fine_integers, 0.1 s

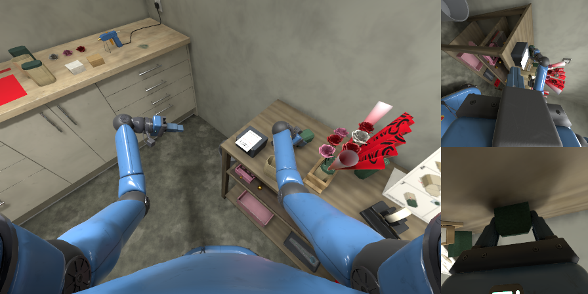R 677 -418 28, 29 -68 -67, 92 39 1, 65. L 631 182 161, 28 -85 -44, -12 -48 87, 0. Base. Head 0 54. Camera 103 0 754, 58 0 -81, 0 -100 0
67685,-41791,2756,13173,19778,-5810,6483,63082,18188,16106,20437,513,3653,0,0,0,0,-2,9490

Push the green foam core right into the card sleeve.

67883,-41409,5018,12703,20087,-5671,6195,63095,18201,16096,20437,514,3654,0,3,17,0,-24,9484
